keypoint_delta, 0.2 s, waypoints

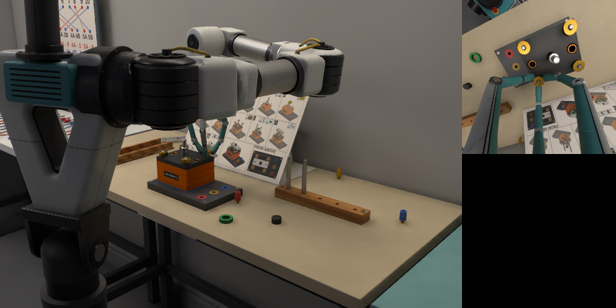R -71 419 1328, 0 100 0, 9 0 100, 21, tips 0 -18 200, 13 9 200, -15 8 200. Base. Camera 532, 0 31 95, 100 1 0

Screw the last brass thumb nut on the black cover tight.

R500500500502501518499501481t500522492i475484488m528486487 B500500500
